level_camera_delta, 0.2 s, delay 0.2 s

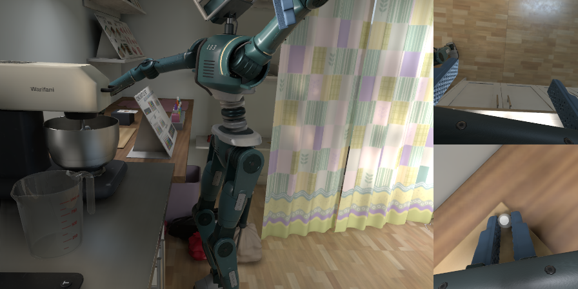R -697 441 1707, -48 84 26, 48 0 88, 15. L 148 -62 728, 32 95 -3, -8 0 -100, 110. Base. Camera 1321, 1 30 96, 100 -5 0

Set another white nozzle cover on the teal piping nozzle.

R547452535500500500492 L500500500 B500500500
